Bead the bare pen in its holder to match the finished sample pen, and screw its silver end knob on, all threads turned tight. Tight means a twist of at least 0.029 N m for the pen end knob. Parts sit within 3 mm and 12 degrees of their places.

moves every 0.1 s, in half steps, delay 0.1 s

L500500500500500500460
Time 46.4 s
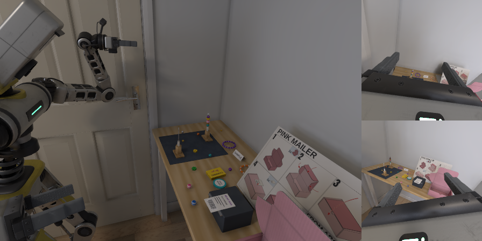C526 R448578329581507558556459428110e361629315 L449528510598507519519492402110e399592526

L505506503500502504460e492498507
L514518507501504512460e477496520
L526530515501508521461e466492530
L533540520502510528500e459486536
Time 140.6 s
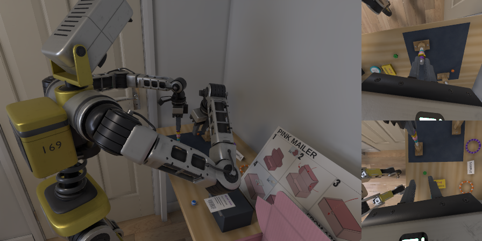C526 R517608446480591537588500547033e526599366 L496624485500600500509500600012e427568504

L500502500500500500512
hold
hold
hold
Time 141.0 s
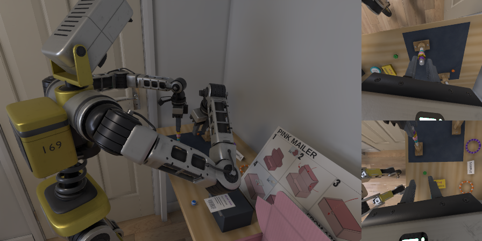C526 R517608447480591537588500547033e526599366 L496625485500600500509500600024e427568504

L500498500500486500500
L500500500500464500500
L500500500500438500500
L500500500500412500500
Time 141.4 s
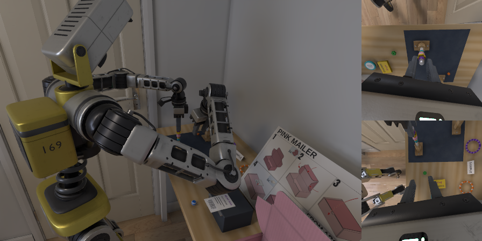C526 R517608447480591537588500547033e526599366 L496625485500600500482500598024e427569504

L500500500500396500500
L500500500500392500500e498512499
L500500500500392500500
L500500500500392500500
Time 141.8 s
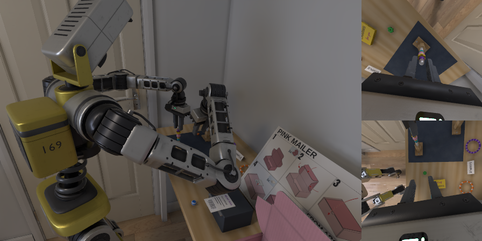C526 R517608447480591537588500547033e526599366 L496625485500600500417500555024e427571504

L500500500500392500500
L500500500500390500500
L500500500500390500500
L500500500500392500500
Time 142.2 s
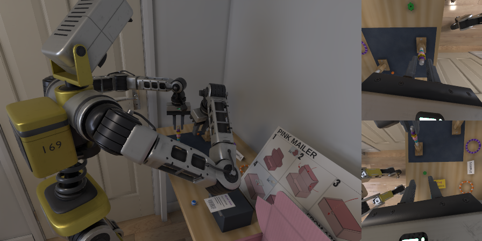C526 R517608447480591537588500547033e526599366 L496625485500600500403500475024e427572504

L500500500500392500500
L500500500500392500500
L500500500500392500500
L500500500502392501500
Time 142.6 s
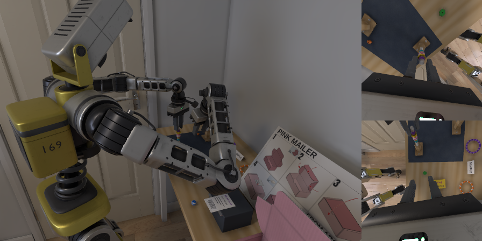C526 R517608447480591537588500547033e526599366 L496625485500600499444500417024e427573504

L500500500502392501500
L500500500500390500500
L500500500500390500500
L500500500500392500500
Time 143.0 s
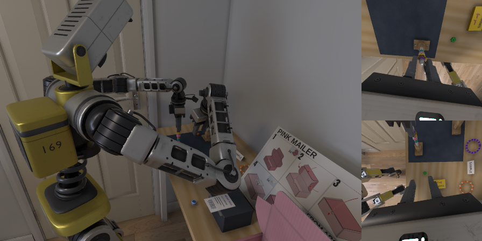C526 R517608447480591537588500547033e526599366 L496625485500600500534500406024e427575503

L500500500500392500500
L500500500500392500500e500518496
L500500500500392500500
L500502500502392501500
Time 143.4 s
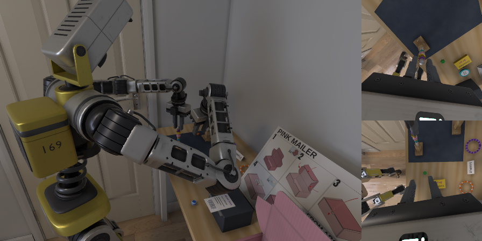C526 R517608447480591537588500547033e526599366 L496625485500600500588500452024e427577503

L500500500502392501500
L501500498500390500500
L501500498500390500500
L500500500500392500500
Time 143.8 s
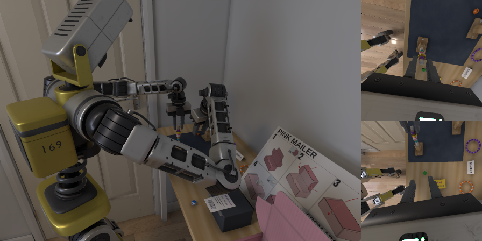C526 R517608447480591537588500547033e526599366 L497625485500600500590500543024e427580502

L500500500500404500500
L500500500500426500500
L500500500500454500500
L500500500500480500500
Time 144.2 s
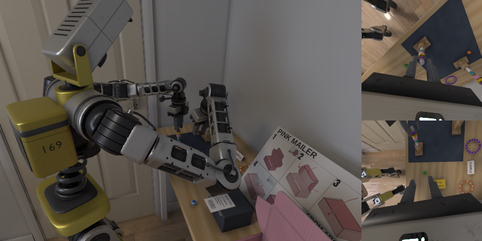C526 R517608447480591537588500547033e526599366 L497624485500600500555500583024e427582501

L500500500
hold
L500500500500502500495
hold
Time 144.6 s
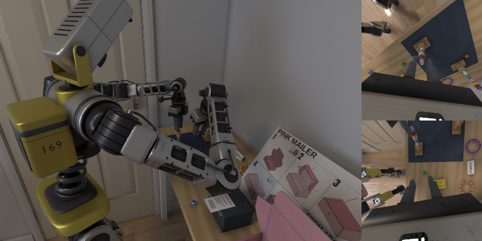C526 R517608447480591537588500547033e526599366 L497624485500600500551500586024e427582501

L500500500500500500495
hold
L500500500500500500495
hold
